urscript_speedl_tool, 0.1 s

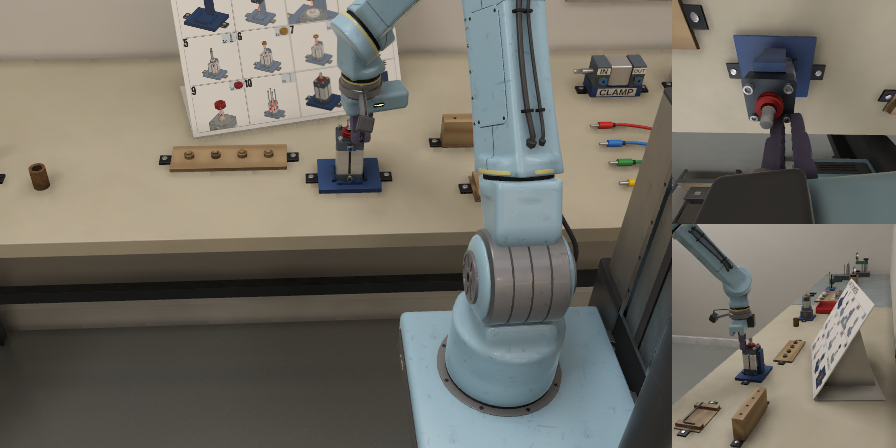R 44 792 1139, 0 100 1, 96 0 28, 7. Camera 901, 1 66 75, 100 -1 0

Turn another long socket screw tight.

speedl(in_tool([-0.009, 0.009, -0.001, 0.02, -0.01, -2.12]), a=5)
rq_move(176)
